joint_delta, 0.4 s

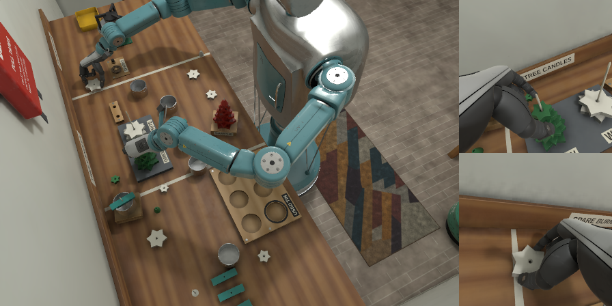R joints 78 41 -70 53 61 -40 57, 739 -370 21, 24 38 -90, 85 -53 0, 29, tips 15 16 125, 15 76 125, 6 44 67. L joints 91 30 -81 84 61 -52 69, 658 63 115, 0 -45 -89, -100 0 0, 37, tips 15 -11 124, 15 -82 125, 6 -43 74. Torso joints 223. Base. Camera 617 660 1017, -21 -44 -87, -90 43 0

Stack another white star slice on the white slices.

R552528486612504429528485t500512499i501489498m500500497 L553559518530571458463501t500500500i500500500m500500500 B500500500
